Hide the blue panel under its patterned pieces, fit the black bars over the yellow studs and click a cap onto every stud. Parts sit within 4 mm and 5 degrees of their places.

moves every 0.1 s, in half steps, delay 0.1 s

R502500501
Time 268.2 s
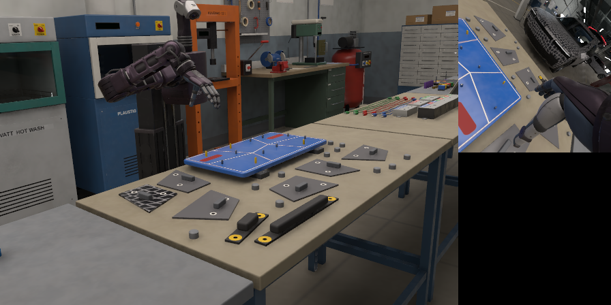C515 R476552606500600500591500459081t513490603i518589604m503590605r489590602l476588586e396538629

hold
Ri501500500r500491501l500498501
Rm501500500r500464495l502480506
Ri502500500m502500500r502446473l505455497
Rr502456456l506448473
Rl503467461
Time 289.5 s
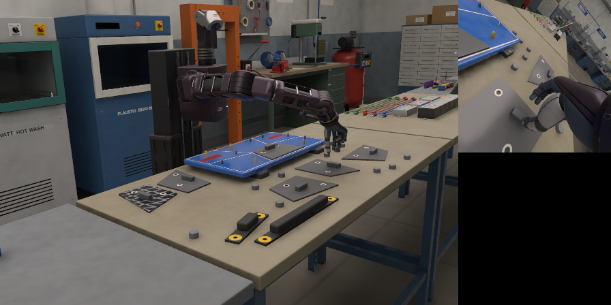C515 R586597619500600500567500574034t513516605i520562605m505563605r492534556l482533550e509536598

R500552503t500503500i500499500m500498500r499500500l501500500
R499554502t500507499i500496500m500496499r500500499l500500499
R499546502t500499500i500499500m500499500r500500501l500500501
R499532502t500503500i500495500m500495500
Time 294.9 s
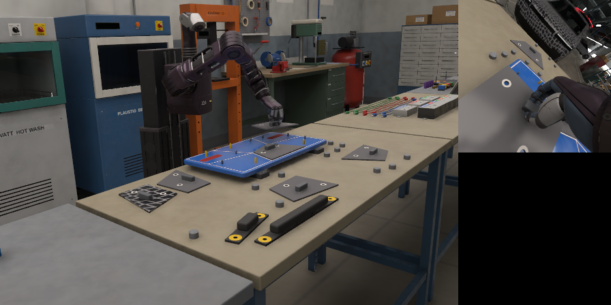C515 R544589701500600499576499435014t513526604i520552605m505552604r491535547l482535543e502507665

hold
hold
hold
hold
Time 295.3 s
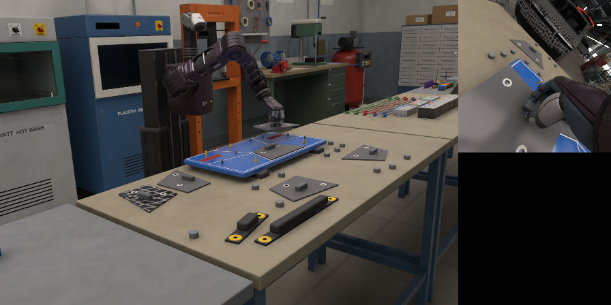C515 R545589700500600500576500435014t513526604i520552605m505552604r491536547l482536542e502507665

hold
R500510500503500500500
R500522500504498501500
R500530500506498499500
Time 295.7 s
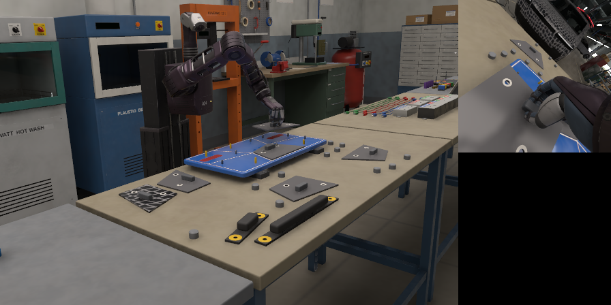C515 R545590700500600500576500435014t513526604i520552605m505552605r491536547l482536542e502508665

R500530500506498499500
R499532502
R500532503
R500532503
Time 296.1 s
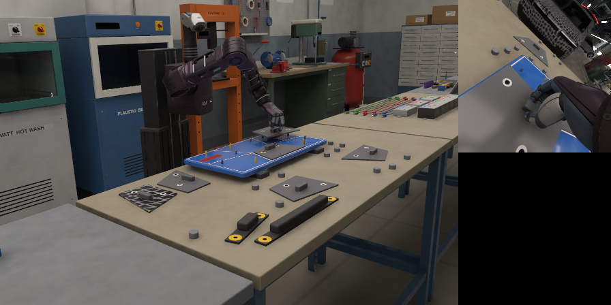C515 R545597699500600504577503436014t513526604i520552605m505552605r491536547l482536542e504514663

R500528503
R499518502
hold
hold
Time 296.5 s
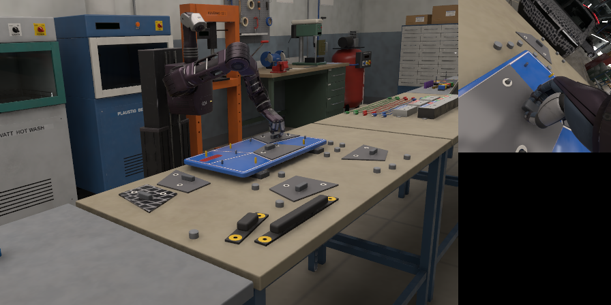C515 R545602700500600504577502436014t513526604i520552605m505552604r491536547l482536542e506517663

hold
Rt501510497i499496499m500496499
Rt500503499i500499500m500499500
Rt500499500i500501500m500501500
Rt500497500i500503500m500503500
Rt500497500i500504500m500504500
hold
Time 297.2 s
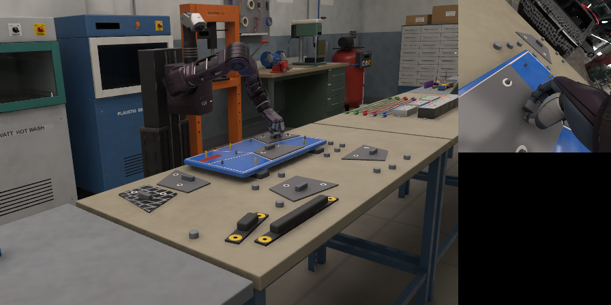C515 R545602700500600504577502436017t513523604i520553605m505553604r491536547l482536542e506517663

hold
Ri501502500
R500498500t500495500i501507501m500506501r500499501l500499501
R502480501i500509501m500508501l501497502e493480502
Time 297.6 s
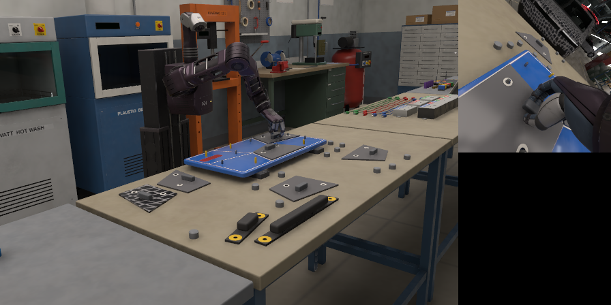C515 R545602700500600504577502436021t513522604i521556604m505555604r491536547l482536542e506517663

R502460501i499508501m500509501r500499505l500499503e484466500
R510452498i499502500m500503500r500499504l501498503e481466498
R525456492l500499505e484474495
R553464479498498499500i500498500m500498500r500498503e491488492
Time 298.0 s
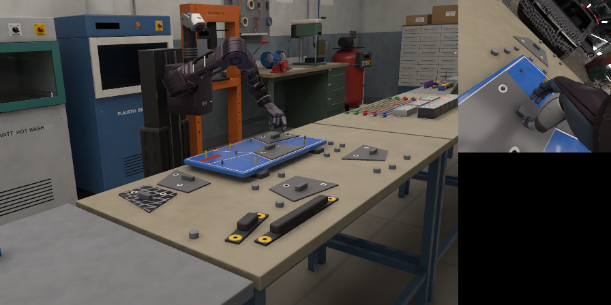C515 R547595699500600504577502436034t513517604i520564605m505564605r492534551l482533546e503512663

R580474467498496499500r500499503l500500502e498506490
R599486457497496500500r500500502l501500501e508536483
R607494453497496500500r500500501l501500501e517552488
R611500451497496500500r500500501e523566493
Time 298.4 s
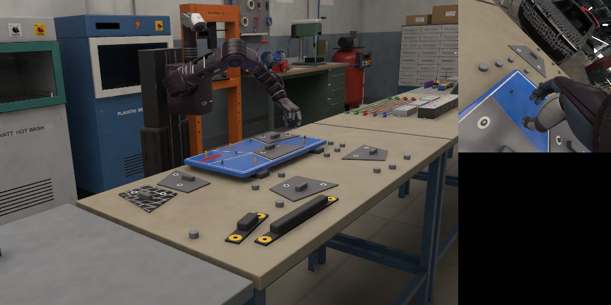C515 R566590690499600503579502438033t513517604i520562605m505562605r492533554l482532549e504516660

R613500452497496497500r500500501e528562510
R613500449497496497500r500501501e534556528
R609500454497496497500e536552544
R593500461e535552549
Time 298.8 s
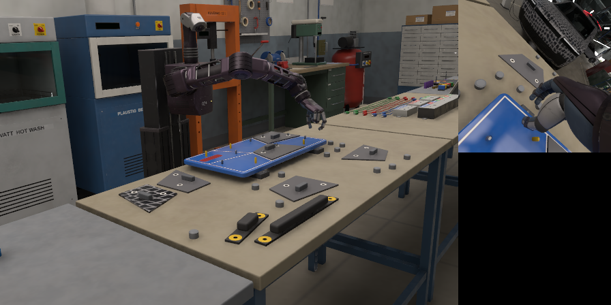C515 R586590680499600501580502440032t513517604i520562605m505562605r492533555l482532550e508525663

R568500473497498497500e528546545
R537500486e515526530
R513500497
hold
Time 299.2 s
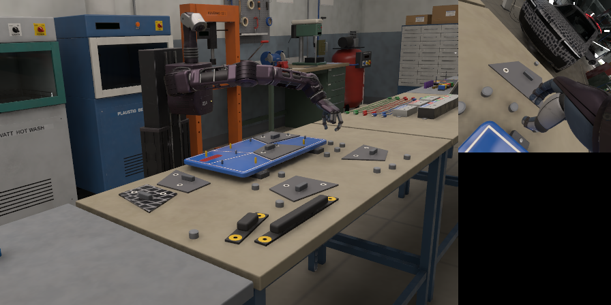C515 R598590675500600500581500441032t513517604i520562605m505562605r492534555l482532550e514534671

hold
B504500500
B514500500
B527499500
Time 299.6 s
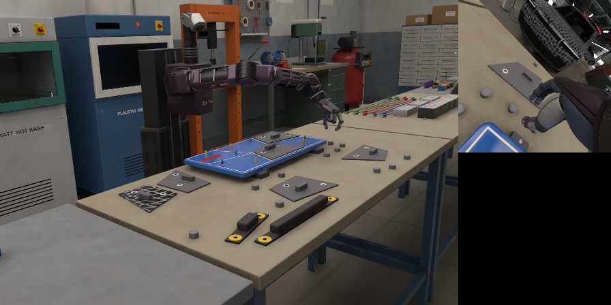C515 R599590675500600500581500441032t513517604i520562605m505562605r492534555l482532550e514534671

B541499500
B551499500
B555499499
B555499499
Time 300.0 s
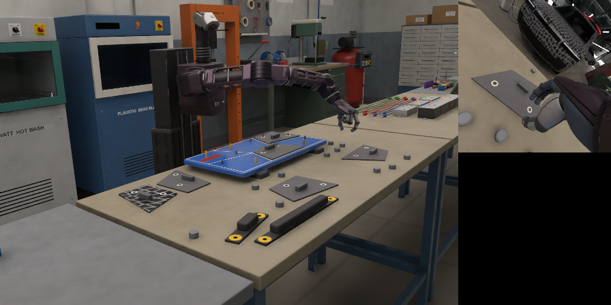C515 R615590667500600500581500441032t513517604i520562605m505562605r492534555l482532550e528534664

B552499499
B544499500
B531499500
B517499500
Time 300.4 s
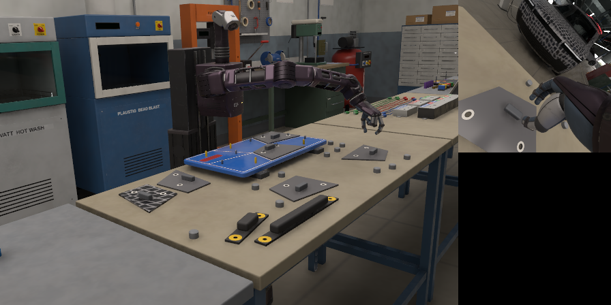C515 R634591657500600500581500441032t513517604i520562605m505562605r492534555l482532550e548534654

hold
hold
hold
hold
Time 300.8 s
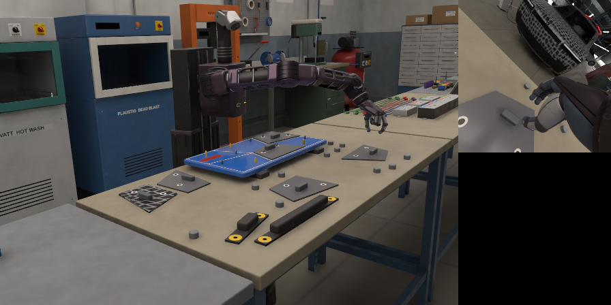C515 R635590656500600500581500441032t513517604i520562605m505562605r492534555l482532550e551533652

hold
hold
hold
hold
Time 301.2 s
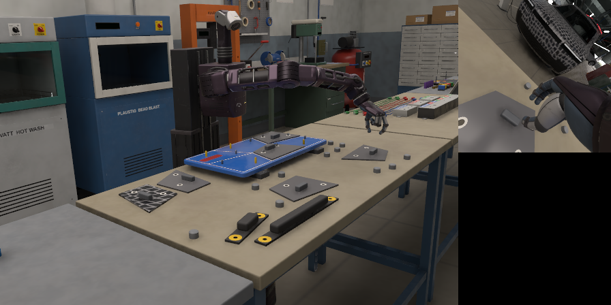C515 R636590656500600500581500441032t513517604i520562605m505562605r492534555l482532550e551534652

hold
hold
R499526504t500501500i500498500m500499500
R499554504t500506499i500496499m500497499r500500499l500501499
R499578504500498500500t500501500i500499500m500499500r500500501l500501500
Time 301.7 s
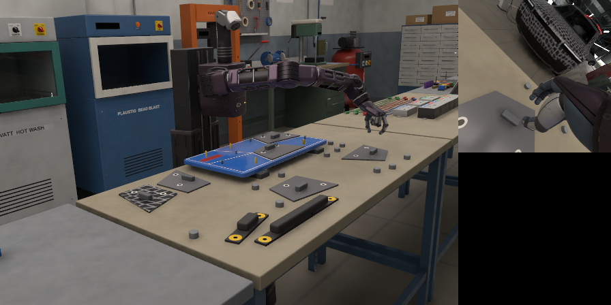C515 R636594656500600500581500441031t513517604i520561605m505562605r492534555l482532550e552537653

R499582504t500506499i500497499m500497499r500500499
R498570503t500499500i499500500m501500500r500500501l500500501
R498550503t500505500i500497500m500498500r500500499l500500499
R499526502t500497501i500502501m500501501r500500501l500499500
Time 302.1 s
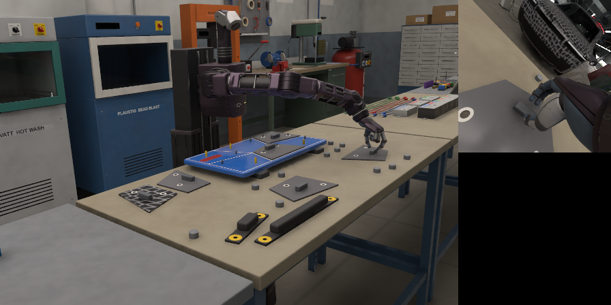C515 R636609656500600500581500442025t513521603i520559605m505559604r492534555l482533550e553546654

Rt500503500i500499500m500498500r500500499
Rt500497500i500501500m500500501r500500501l500500501
Rt500503500i500495500m500495500
Ri500496500
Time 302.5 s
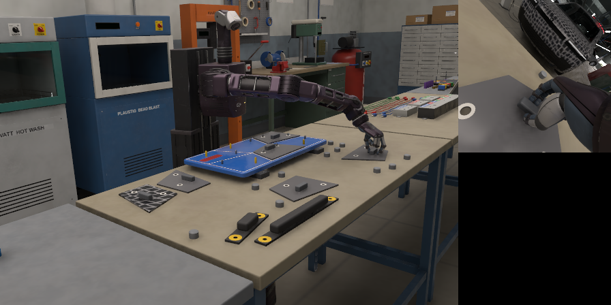C515 R636611656500600500581500442024t513521604i520558605m505558605r492534555l482533550e553547654

Ri500495500m500495500
Rt500498500i500495500m500495500
Rm500495500
Ri500495500m500495500
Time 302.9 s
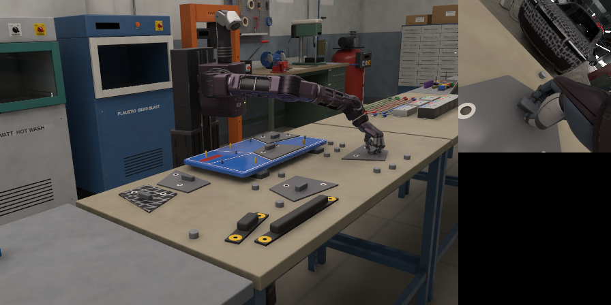C515 R636611656500600500581500442018t513522604i520552605m505552605r492534556l482533550e553547654

Ri500495500m500495500
Ri500495500m500495500
Rt500503500i500499500m500499500
Rt500509499i499498499m500498499r500500499l501500499
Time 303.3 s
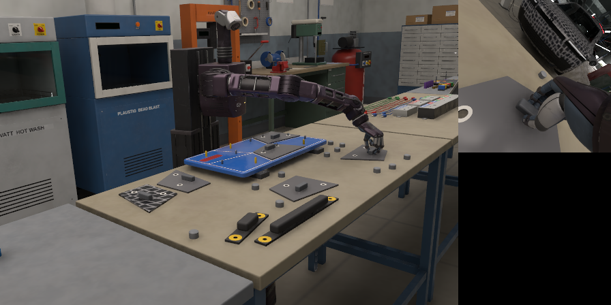C515 R636611656500600500581500442016t513519604i520547606m505548606r492534556l482533550e553547654

Rt501515497i499497498m500497497r500500497l501500498
Rt501515496i499495497m500495497
R499498502t501515496i499492497m499492496l501500498
R499486502m499492497r500500498l500500498
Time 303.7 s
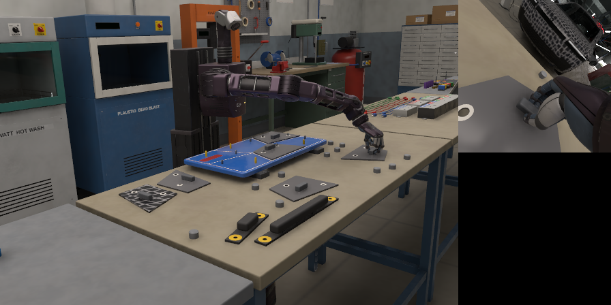C515 R636611656500600500581500442014t513522604i520549605m506549605r492534553l483533548e553547654

R499470502r500500498
R498446503r500500498l500500498
R493428505500502500500
R487420507500506500500r500500498l500501498
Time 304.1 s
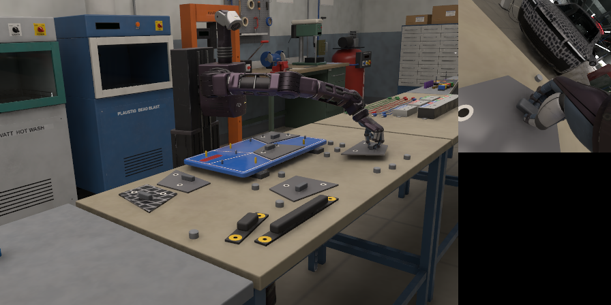C515 R635602657500600500581500441013t513522604i520548605m505548605r492534551l482533546e552541652

R478426511500512500500
R469444516500518500500
R460462522499522502500r500501498l500501498
R448480527499528502500
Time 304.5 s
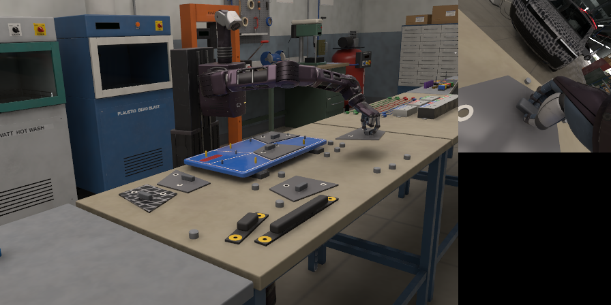C515 R631591659501600500575500434013t513522604i520548605m505548605r492534550l482534545e550534650

R439490531500532500500e491462498
R441498529502530501500e494458508
R453500524502524501500r499501499e497464513
R473500514499514502500e500480513
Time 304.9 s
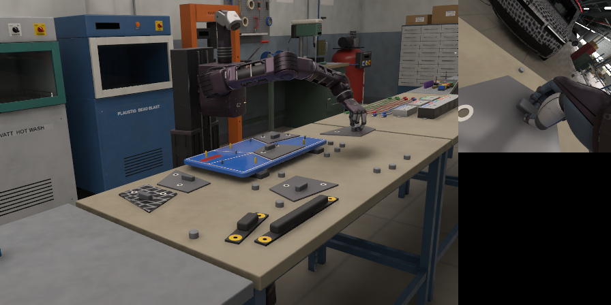C515 R619589664500600500560500420013t513522604i520548605m505548605r492534548l482535543e549526649

R489500507499506502500
hold
R499498502
hold
B498499501
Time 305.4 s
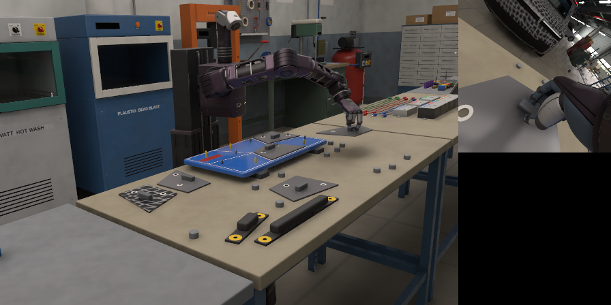C515 R617589665500600500556500417013t513522604i520548605m505548605r491535547l482535543e549523651

B493495503
B486490505
B479485508
B472480511
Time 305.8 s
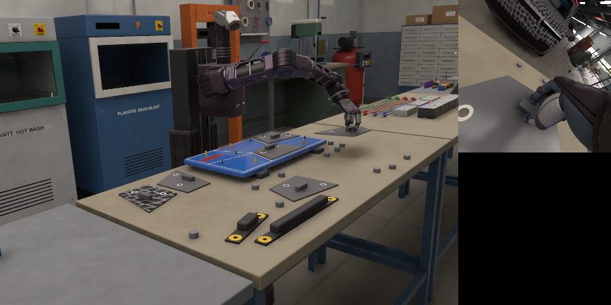C515 R614589666500600500557500418013t513522604i520548605m505548605r491535547l482535543e543523651

B466475514
B460471517
B454467519
B451465520
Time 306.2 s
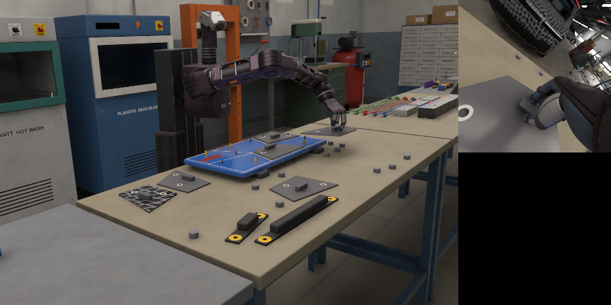C515 R600589668500600499560500420013t513522604i520548605m505548605r491535547l482535543e532523650

B448462521
B445460522
B442458523
B443459523
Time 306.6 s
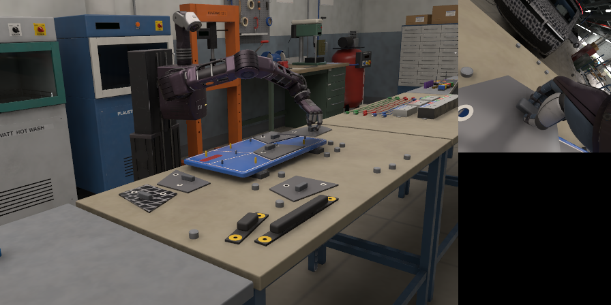C515 R576589670500600499565500424013t513522604i520548605m505548605r491535547l482535543e509523648

B442458524
B444459523
B446460522
B449462521
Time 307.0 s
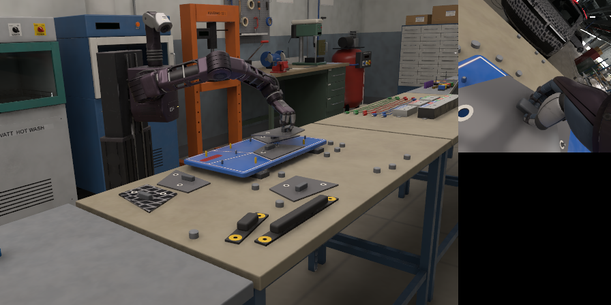C515 R547589671500600500571500429013t513522604i520548605m505548605r491535547l482535543e479523644

B453466519
B457469517
B462473515
B469478513
